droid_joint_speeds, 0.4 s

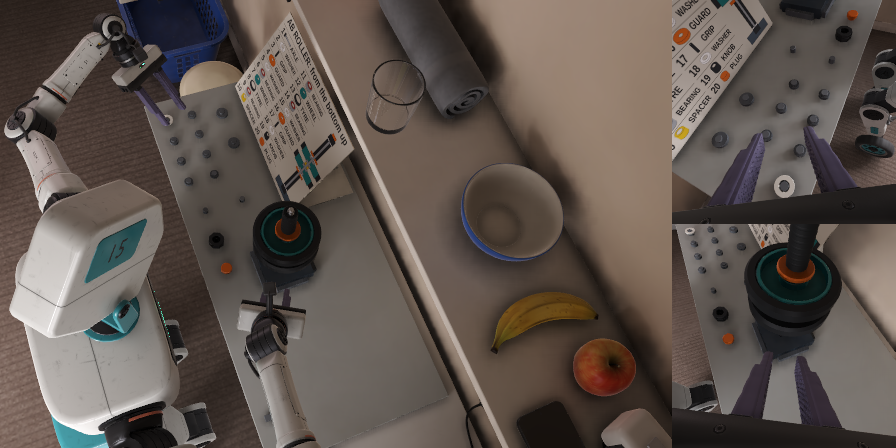R joints 125 39 -116 133 -96 38 40, 387 -3 216, 31 53 -79, 87 -50 0, 29. L joints -30 64 53 77 -77 101 -83, 319 571 120, 33 -53 -78, -85 -53 0, 52. Torso joints 348. Base. Camera 186 -373 1586, 26 32 -91, 92 -38 13

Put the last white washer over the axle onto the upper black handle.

[0.00, 0.00, 0.00, 0.00, 0.00, 0.00, 0.00, 0.77, 0.14, 0.10, -0.37, -0.59, 0.02, -0.11, -0.52, 0.60, 0.000, 0.000, 0.000, 0.000]
